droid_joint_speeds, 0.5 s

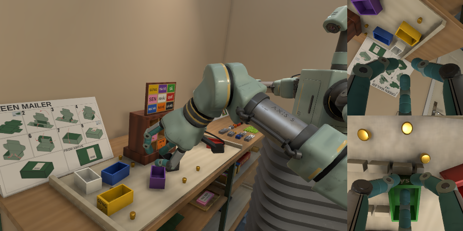R joints 81 55 -94 89 112 -93 -69, 515 -368 58, 0 0 -100, -67 75 0, 20, tips 0 -18 147, 16 9 147, -16 9 147. L joints 43 71 -24 111 108 -88 6, 522 381 240, 55 -31 -77, -45 67 -59, 24, tips 0 20 147, 17 -10 147, -17 -10 147. Torso joints 373. Base. Camera 388 837 456, 22 -95 -24, -97 -24 9

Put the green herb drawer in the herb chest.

[-0.03, -0.01, 0.00, -0.01, -0.03, 0.03, -0.02, 0.97, 0.000, 0.009, -0.001, -0.012, -0.007, 0.001, 0.005, -0.003, 0.000, 0.00, 0.00, 0.00, 0.00, 0.00, 0.00, 0.00, 0.84, 0.000, 0.000, 0.000, 0.000, 0.000, 0.000, 0.000, 0.000, 0.000, 0.000, 0.000, 0.000, 0.000]
